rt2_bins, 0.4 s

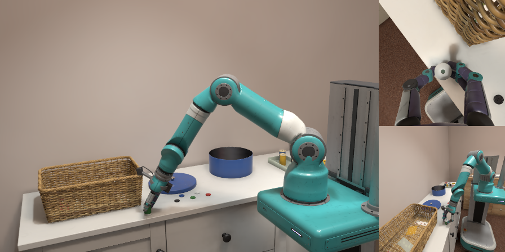R 487 -289 33, 38 -26 -89, -56 -83 0, 16, tips 0 -14 122, 10 16 123, -10 16 123. Camera 770 859 593, -35 -91 -23, -93 37 -3

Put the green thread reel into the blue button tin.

0 127 128 145 128 128 128 255 128 131 127 128 126 128 128 127 128
